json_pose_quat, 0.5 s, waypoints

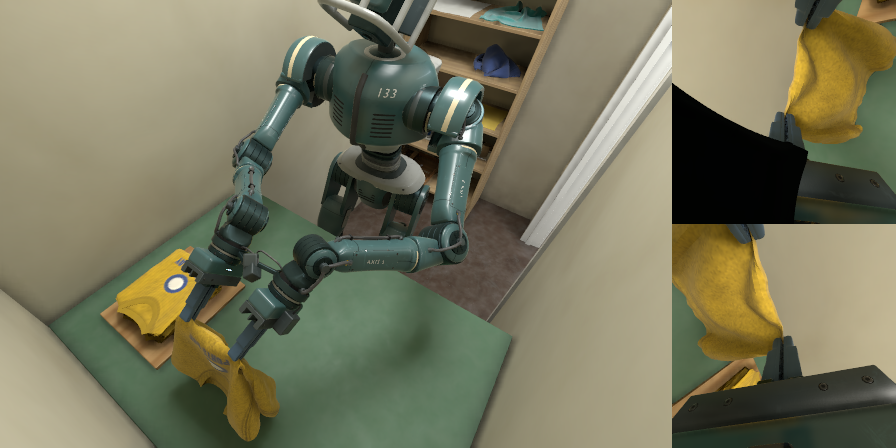R 713 -9 1050, 81 -5 -58, 58 -4 81, 2. L 716 113 1050, 79 -22 -58, -58 3 -81, 2. Base. Camera 839 368 1633, -58 -35 -73, -54 84 3
{"right": {"position": [0.713, -0.009, 1.050], "rotation": [0.334, 0.649, 0.609, 0.312], "gripper": 0.002}, "left": {"position": [0.716, 0.113, 1.050], "rotation": [0.255, -0.582, 0.670, -0.384], "gripper": 0.002}, "base": [0.000, 0.000, 0.000]}

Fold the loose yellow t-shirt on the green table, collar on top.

{"right": {"position": [0.711, -0.009, 1.018], "gripper": 0.000}, "left": {"position": [0.713, 0.114, 1.018], "rotation": [0.258, -0.580, 0.672, -0.381], "gripper": 0.000}}
